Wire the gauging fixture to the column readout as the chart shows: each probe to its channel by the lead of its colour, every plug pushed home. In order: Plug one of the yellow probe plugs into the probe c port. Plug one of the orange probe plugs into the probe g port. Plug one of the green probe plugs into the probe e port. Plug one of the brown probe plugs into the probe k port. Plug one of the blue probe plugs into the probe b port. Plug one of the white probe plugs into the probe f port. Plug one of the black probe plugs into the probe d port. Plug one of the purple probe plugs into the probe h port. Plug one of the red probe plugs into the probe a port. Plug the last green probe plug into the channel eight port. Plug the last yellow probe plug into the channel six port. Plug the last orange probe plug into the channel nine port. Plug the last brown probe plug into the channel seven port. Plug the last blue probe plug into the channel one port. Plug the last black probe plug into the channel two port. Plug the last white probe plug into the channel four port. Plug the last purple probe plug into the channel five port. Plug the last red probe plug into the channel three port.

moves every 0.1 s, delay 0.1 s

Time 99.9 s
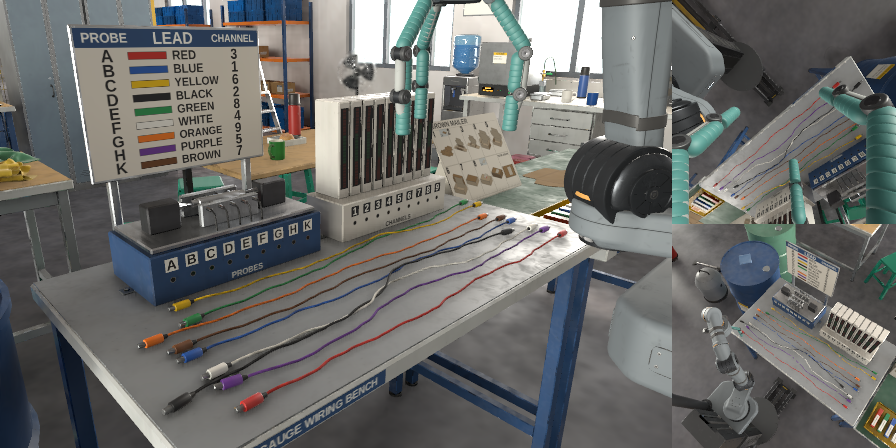C518 R529514405500600500426500433128e583461416

hold
R500498500
R500494500e500494500
R500489500e500488500
R500484500e500483500
R500480500e500481500
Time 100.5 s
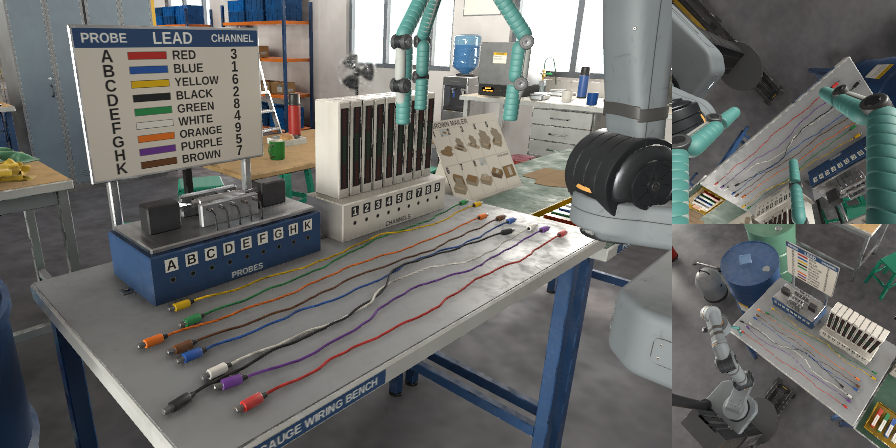C518 R529510406500600500426500433128e583458415

R500475500e498480499
R500475500e498480499
R500479500e499480500
R500481500e500480500
R500480500e500480500
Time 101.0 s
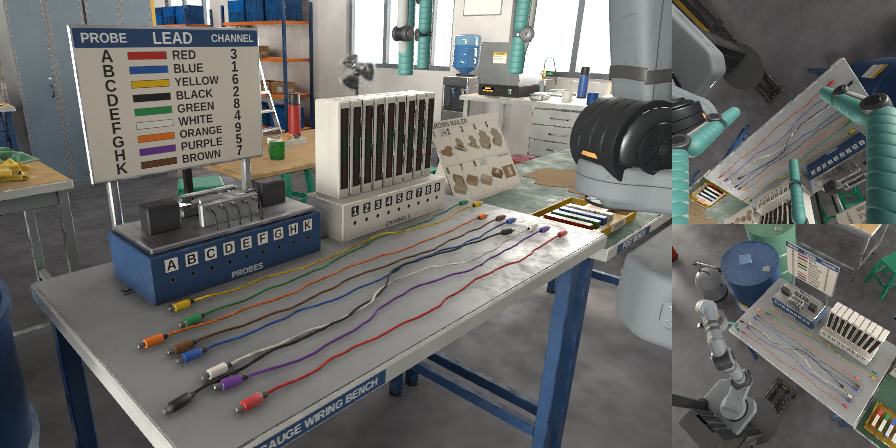C518 R529498405500600500426500433128e583447415

R500479500e500480500
R500480500e500479500
R500481500e500479500
R500480500e500480500
R500480500e500480500
